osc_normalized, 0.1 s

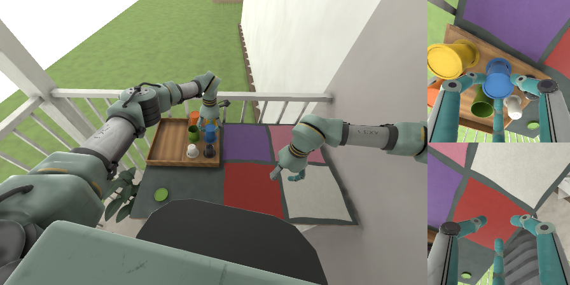R 429 -181 150, 0 0 -100, -99 -15 0, 49, tips 0 -33 147, 28 16 146, -28 17 146. L 634 141 124, 0 0 -100, -39 -92 0, 49, tips 0 31 146, 29 -17 146, -29 -17 146. Base. Head 12 52. Camera 96 14 704, 61 12 -78, 20 -98 0

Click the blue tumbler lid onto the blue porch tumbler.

[0.000, 0.000, 0.000, 0.000, 0.000, 0.000, 0.30, 0.000, 0.000, 0.000, 0.000, 0.000, 0.000, 0.000, 0.000, 0.000, -0.003, -0.001, -0.004, 0.000, 0.000, 0.000, 0.51, 0.000, 0.000, 0.000, 0.000, 0.000, 0.000, 0.000, 0.000, 0.000, 0.000, 0.000, 0.000, 0.000, 0.000]
